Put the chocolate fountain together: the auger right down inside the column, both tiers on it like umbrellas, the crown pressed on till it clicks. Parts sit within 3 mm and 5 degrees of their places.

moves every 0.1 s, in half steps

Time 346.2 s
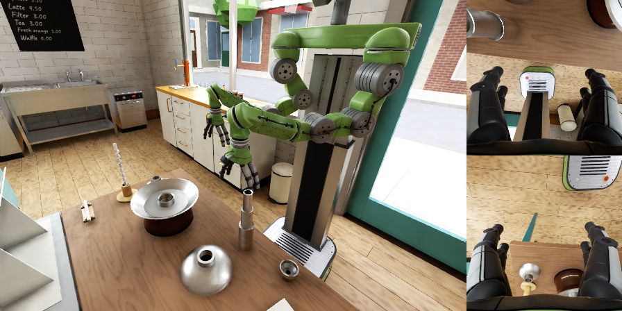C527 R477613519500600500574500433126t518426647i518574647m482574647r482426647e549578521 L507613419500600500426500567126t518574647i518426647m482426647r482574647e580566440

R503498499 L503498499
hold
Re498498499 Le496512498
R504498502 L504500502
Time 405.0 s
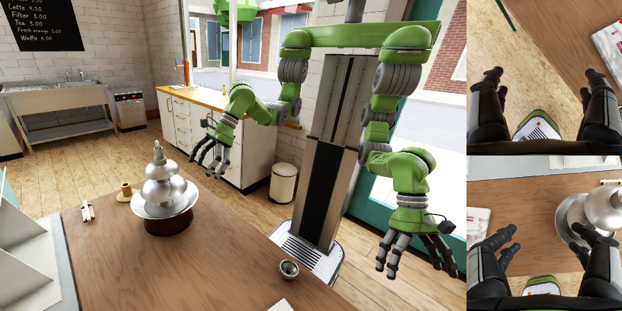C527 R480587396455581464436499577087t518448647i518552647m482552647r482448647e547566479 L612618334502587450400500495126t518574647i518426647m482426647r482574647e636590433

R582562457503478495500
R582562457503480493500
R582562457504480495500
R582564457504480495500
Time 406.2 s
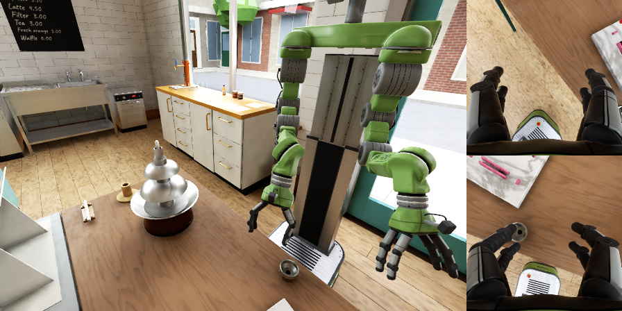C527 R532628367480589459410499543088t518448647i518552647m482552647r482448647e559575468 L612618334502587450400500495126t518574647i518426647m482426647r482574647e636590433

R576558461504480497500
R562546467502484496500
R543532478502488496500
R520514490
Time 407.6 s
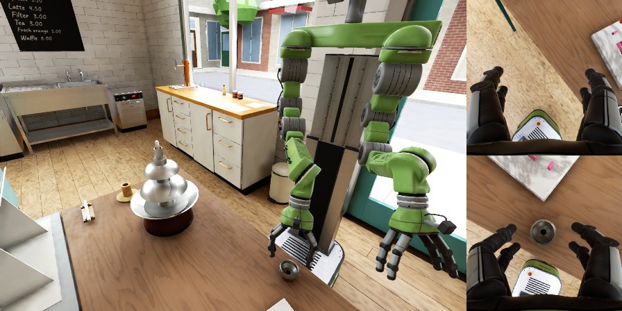C527 R546639359487591460405500532088t518448647i518552647m482552647r482448647e563575460 L612618334502587450400500495126t518574647i518426647m482426647r482574647e636590433

R501518494t500508500i500495500m500495500r500506500
R501538483i500489500m500489500r500511500
R499546479
R495540482t500501500i500495500m500495500r500505500
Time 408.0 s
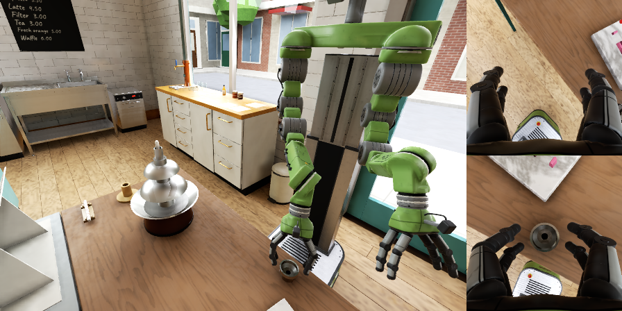C527 R546645356487591460405500532072t518455647i518543647m482543647r482457647e562574456 L612618334502587450400500495126t518574647i518426647m482426647r482574647e636590433

R495524491i500498500m500498500r500502500
Ri500499500m500499500
Rt500503500
Ri500496500m500495500r500505500
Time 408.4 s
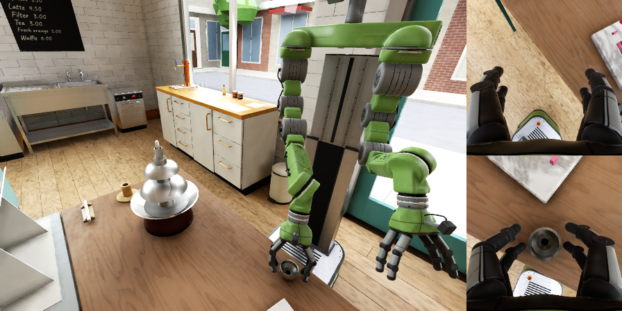C527 R545649354487591460405500532070t518456647i518542647m482542647r482458647e562574454 L612618334502587450400500495126t518574647i518426647m482426647r482574647e636590433

R501498503t500511499i500484498m500484498r500516498
Rt500502500i500498500m500498500r500502500
Ri500504500m500505500r500495500
R502500501m500508500r500492500
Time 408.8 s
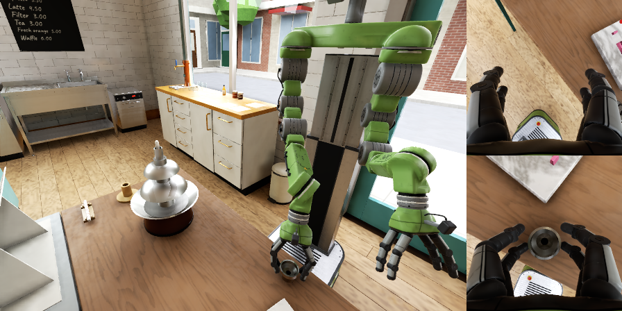C527 R545649354487591460405500532059t518461646i518536647m482537647r482463646e562574454 L612618334502587450400500495126t518574647i518426647m482426647r482574647e636590433

Rm500505500r500495500
Rm500502500r500499500
hold
Rm500499500
Rt500519500i500488500m500487500r500512500
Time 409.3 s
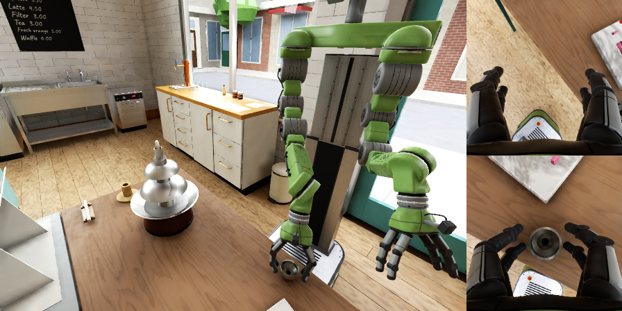C527 R545649354487591460405500532065t518459647i518540647m482542646r482459646e562574454 L612618334502587450400500495126t518574647i518426647m482426647r482574647e636590433

Rt500516503i500492503r500512501
Rt500516501i500492502m500483497r500517497
Rt500517499i500491501m500483496r500517496
Rt500516498i500488500r500517497
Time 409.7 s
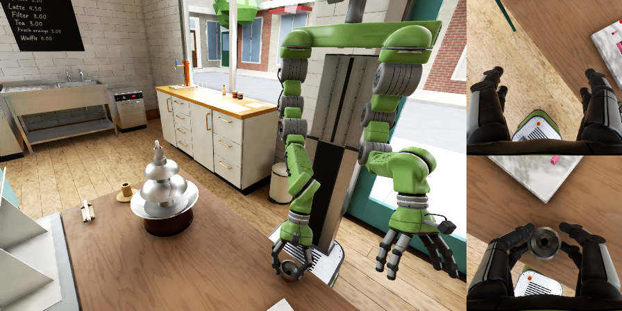C527 R545649354487591460405500532034t518480648i518531649m482533646r482467646e562574454 L612618334502587450400500495126t518574647i518426647m482426647r482574647e636590433

Ri500488500
Rt500509498i500488499
Rt500508499i500488499
Rt500509498i500489498
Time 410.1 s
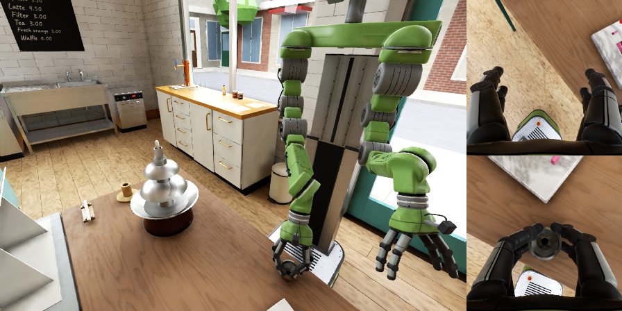C527 R545649354487591460405500532008t519492647i518516648m482534646r482467647e562574454 L612618334502587450400500495126t518574647i518426647m482426647r482574647e636590433

hold
Rt499498499i500492498
Rt499494499i500489497
Rt498492499i500487496
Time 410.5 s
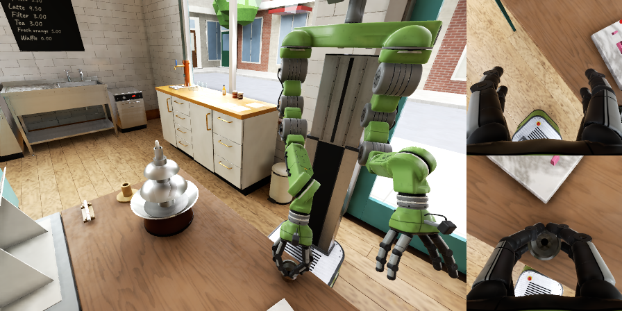C527 R545649354487591460405500532002t519492646i518510647m482533646r482466647e562574454 L612618334502587450400500495126t518574647i518426647m482426647r482574647e636590433

Rt498493499i500486495m500485497
R500494504t498496500i500486494m500487497r500519496
R495474506t498501501
R485448508500504500500e497488512 Le499502497
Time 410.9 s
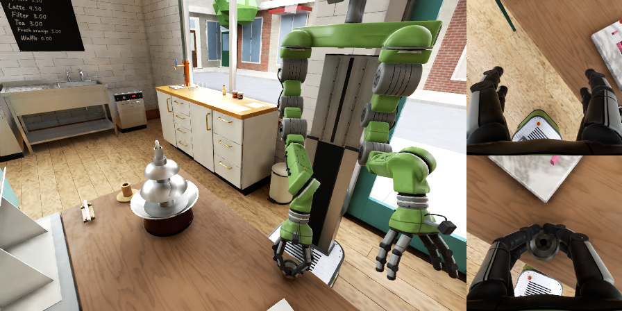C527 R545647354487591460405500532003t517486646i518506647m482531646r482464647e562574455 L612618334502587450400500495126t518574647i518426647m482426647r482574647e636590433

R463434522500512500500t502508501i500503500e491486520 Le499504497
R442430534500520500500t503512499i500505500
R426434545500524500500t505515498i500505499
R421434545500524500500t502508498i500504499m500485497r500517497
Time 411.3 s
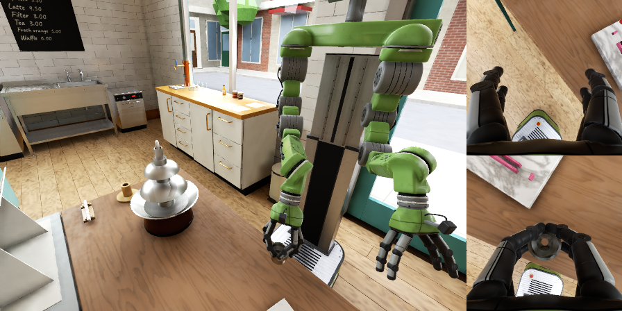C527 R535634360482590461410501543000t520497647i518510647m482534646r482467647e559573461 L612618334502587450400500495126t518574647i518426647m482426647r482574647e636591433

R419434546500524500500t499499499i500501499r500515497
R419434546502524501500t498494500i500497500m500483497r500514497
R419434546502522501500
R419434546502520501500
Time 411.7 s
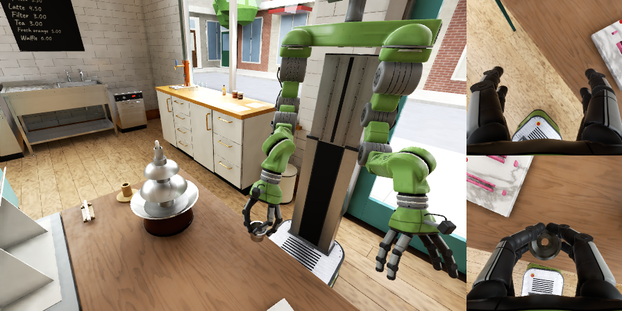C527 R518620369477590464417501556001t519494646i518511647m482534646r482467647e554571466 L612618334502587450400500495126t518574647i518426647m482426647r482574647e636591433

R418434547502520501500
R420432548500520500500
R419434546500518500500
R419434546502518501500
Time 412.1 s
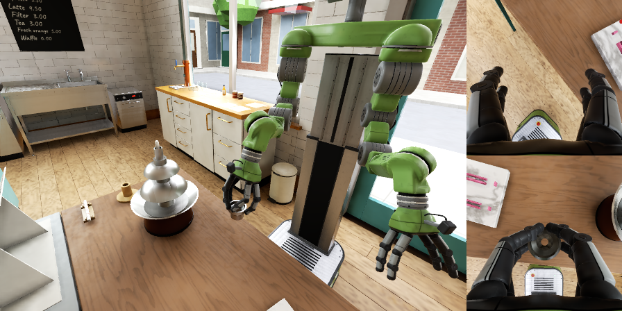C527 R501607379472590468426501567002t519493647i518511647m482533646r482467647e549567469 L612618334502587450400500495126t518574647i518426647m482426647r482574647e636591433

R419434546502518501500
R421434547502518501500
R421434547500516500500
R421432547500516500500
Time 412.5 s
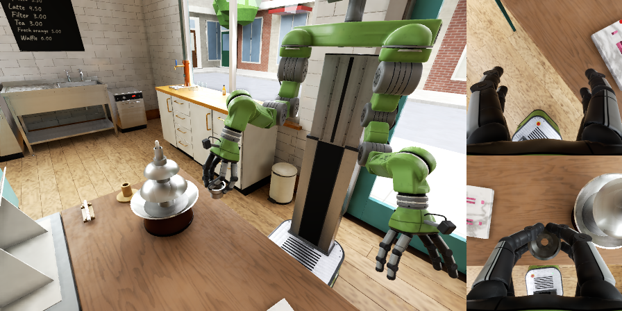C527 R485594388468590472434501575002t519493647i518511647m482533646r482467647e542560469 L612618334502587450400500495126t518574647i518426647m482426647r482574647e636591433

R422436547502516501500
R421434545502516501500
R421434547500516500500
R423434546500516500500
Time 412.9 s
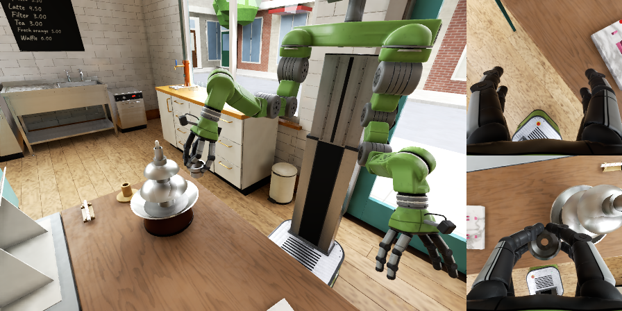C527 R468581397466591476443501582002t519493647i518511647m482533646r482467647e534552469 L612618334502587450400500495126t518574647i518426647m482426647r482574647e636591433

R423434546499516502500
R421434545499516502500
R422434547500514500500
R423434546502514501500
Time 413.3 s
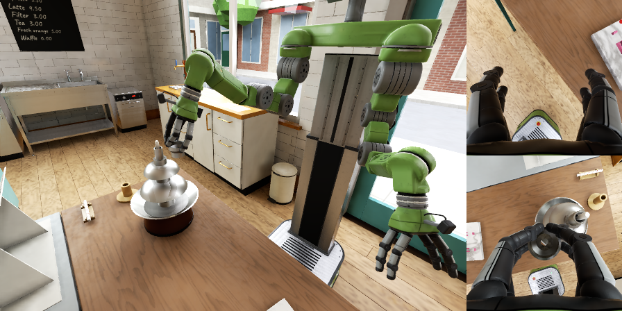C527 R451567407463591479453501588002t519493647i518511647m482533646r482467647e524542470 L612618334502587450400500495126t518574647i518426647m482426647r482574647e636591433

R426436545502514501500
R429444542499514502500
R441468536499510502500
R458496529499508502500
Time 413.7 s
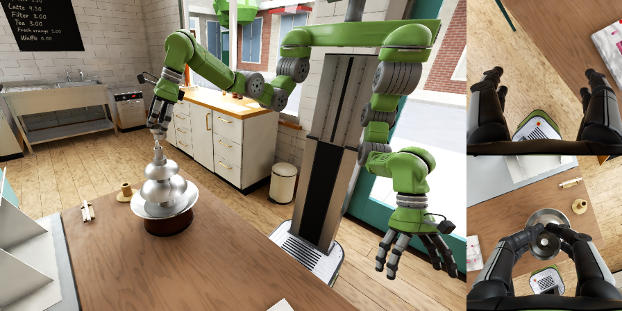C527 R436557415461591483461500592002t519493647i518511647m482533646r482467647e515532470 L612618334502587450400500495126t518574647i518426647m482426647r482574647e636591433

R477522516
R493534506
R501528503
hold
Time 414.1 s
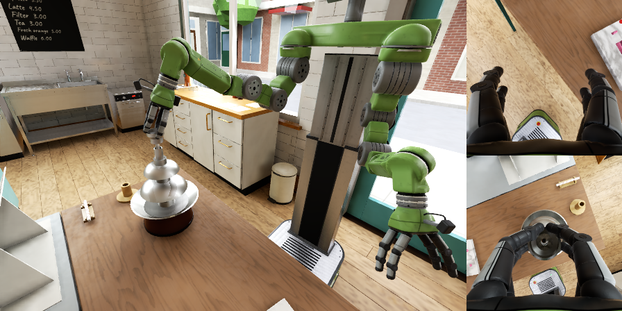C527 R433563417461591484463500593002t519493647i518511647m482533646r482467647e514535471 L612618334502587450400500495126t518574647i518426647m482426647r482574647e636591433

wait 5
R504498502
hold
hold
hold
R502508501501502498500 Le494512493
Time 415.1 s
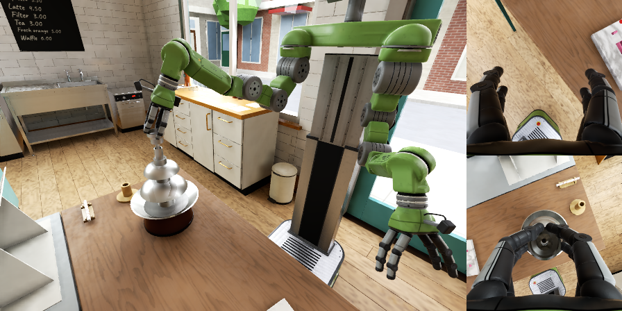C527 R433562417461590484463500593002t519493647i518511647m482533646r482467647e514535471 L612618334502587450400500495126t518574647i518426647m482426647r482574647e636591433

R503516499
R503522499
R502520501
R503524504
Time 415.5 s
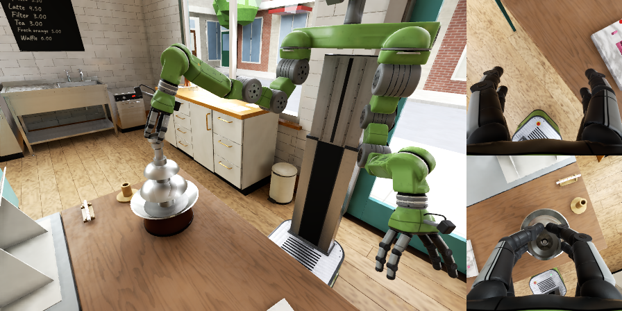C527 R433567417461591485463500593002t519493647i518511647m482533646r482467647e514538471 L612618334502587450400500495126t518574647i518426647m482426647r482574647e636592433

R503520504
R503516504
R503514504
R503512504
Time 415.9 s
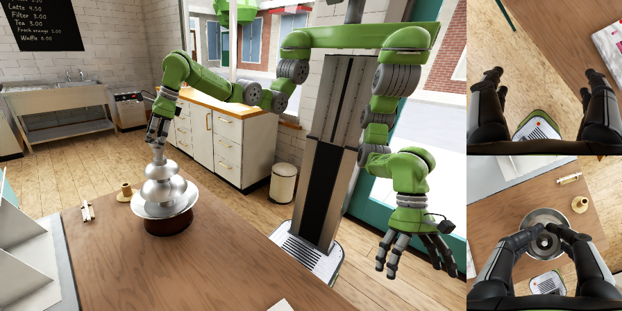C527 R433571417461591484463500593001t519493647i518510647m482533646r482466647e515541471 L612618334502587450400500495126t518574647i518426647m482426647r482574647e636592433

R504512502
R502516501
R502520501
Rt499499500i500497500
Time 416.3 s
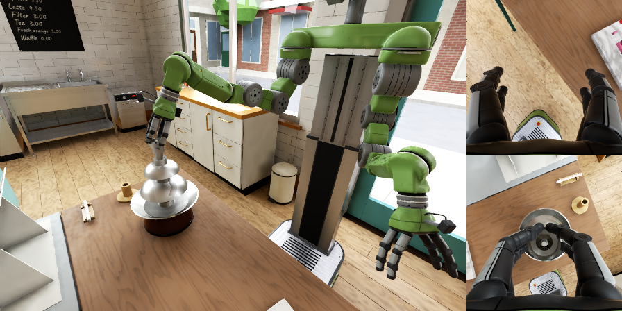C527 R433571417460590484464500593001t519493647i518510647m482533646r482466647e515542471 L613618334502587450400500495126t518574647i518426647m482426647r482574647e636592433

Ri500495500
Rt498498500i500493500
Ri500492500
Rt497499499i500492499m500487497r500517497
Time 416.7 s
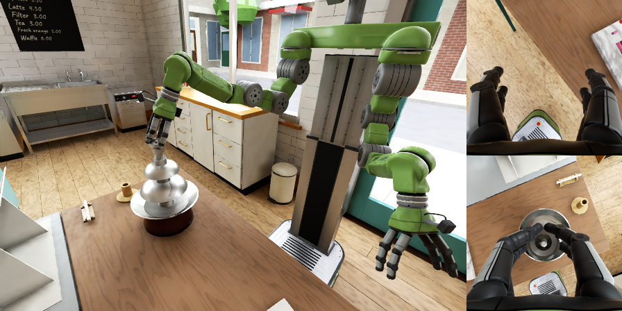C527 R433571417460590484464500593001t519490647i518507647m482531646r482464647e515542471 L612618334502587450400500495126t518574647i518426647m482426647r482574647e636592432

R502512501t497501499r500518497
R504504500
R502498501
R502492501t501503500i500503499
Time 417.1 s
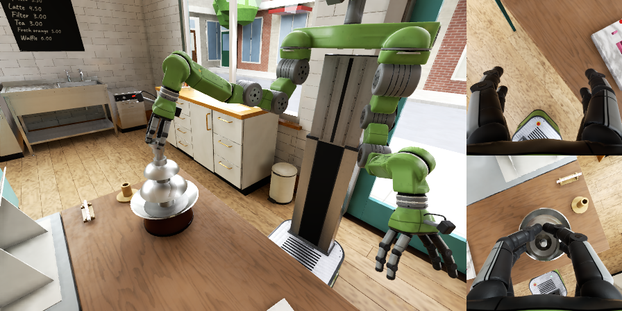C527 R433571417461591484464500593000t518490647i518505647m482531646r482464647e515541471 L612618334502587450400500495126t518574647i518426647m482426647r482574647e636592432

Rt501505500i500506499
R505492503t501506499i500508499
Rt501505499i500507499m500485497r500516497
Rt500502499i500504499r500514497
